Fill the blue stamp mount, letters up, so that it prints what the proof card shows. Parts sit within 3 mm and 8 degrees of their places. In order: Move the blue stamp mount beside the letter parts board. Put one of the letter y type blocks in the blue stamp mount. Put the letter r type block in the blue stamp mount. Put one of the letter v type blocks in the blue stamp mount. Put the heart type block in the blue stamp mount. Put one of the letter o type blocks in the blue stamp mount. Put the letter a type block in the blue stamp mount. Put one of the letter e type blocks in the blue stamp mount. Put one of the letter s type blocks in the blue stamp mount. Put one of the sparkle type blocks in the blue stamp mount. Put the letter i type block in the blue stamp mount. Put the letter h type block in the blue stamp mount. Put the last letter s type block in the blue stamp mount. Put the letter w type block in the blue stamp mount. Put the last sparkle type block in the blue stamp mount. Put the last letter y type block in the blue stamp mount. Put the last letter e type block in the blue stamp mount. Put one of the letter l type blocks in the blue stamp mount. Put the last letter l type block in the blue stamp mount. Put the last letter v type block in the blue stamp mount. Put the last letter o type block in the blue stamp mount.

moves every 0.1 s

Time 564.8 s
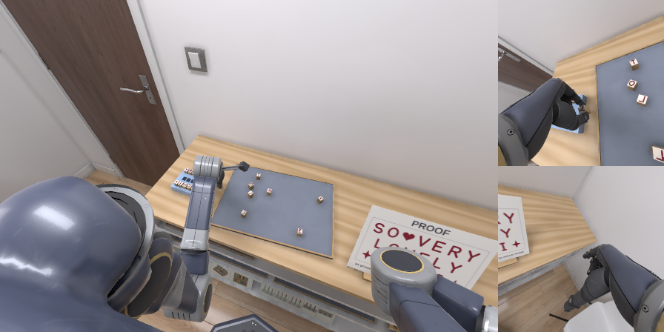C547 R634610235500600500598500519072t515488623i515606624m506544575r490540566l478539560e567600273 L472653371500600500514500401004t515468624i516441626m507456565r490458557l478459552e466634276 E532547

L459499515501470500500
L459499516501470501500
L459499516500469501500
L459499516500469500500
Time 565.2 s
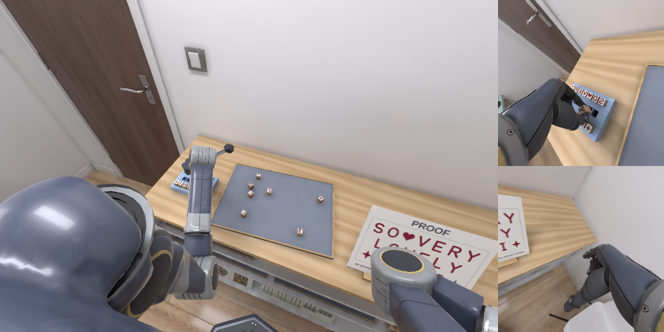C547 R634610235500600500598500519072t515488623i515606624m506544575r490540566l478539560e567600273 L452653379500600500562500421004t515468624i516441626m507456565r490458557l478459552e470632285 E532547

L459499515500470500500
L462499514500472500500
L467500513500475501500
L476504509500482501500
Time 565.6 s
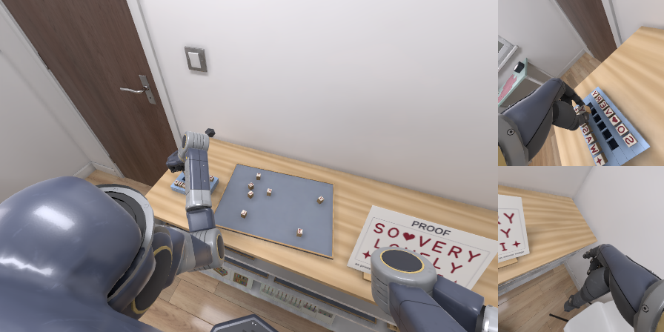C547 R634610235500600500598500519072t515488623i515606624m506544575r490540566l478539560e567600273 L436653385500600500589500454004t515468624i516441626m507456565r490458557l478459552e472627299 E532547

L485507505501489500500
L493505501501495500500
hold
L500499499
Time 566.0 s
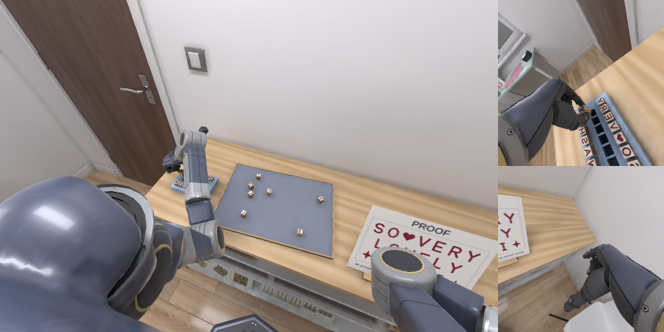C547 R634610235500600500598500519072t515488623i515606624m506544575r490540566l478539560e567600273 L432655387500600501593500463004t515468624i516441626m507456565r490458557l478459552e472626302 E532547

hold
Lt502492498
hold
hold
hold
